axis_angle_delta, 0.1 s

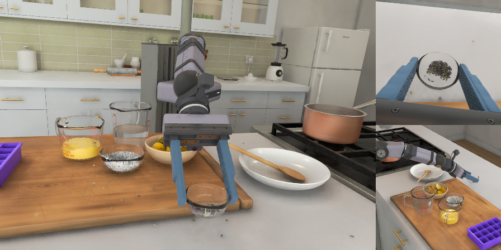R 473 -703 66, 52 -66 -54, -79 -62 0, 74. Camera 630 -1089 303, -44 85 -27, 88 48 6

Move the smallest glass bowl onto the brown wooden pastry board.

position: 0.0 0.0 0.0; gripper: 7.0
